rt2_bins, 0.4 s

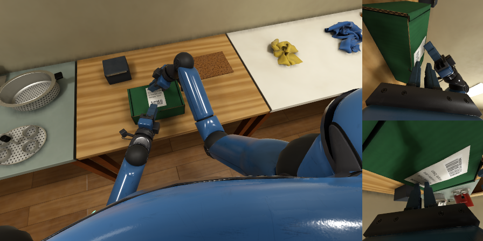R 609 -25 99, 28 58 -76, -90 43 -1, 13. L 486 -8 108, 89 -41 -22, 20 -9 98, 15. Base. Camera 90 -17 732, 44 -12 -89, -27 -96 0

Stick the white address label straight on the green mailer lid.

0 128 128 128 128 128 128 220 110 170 140 128 128 128 214 128 128 128
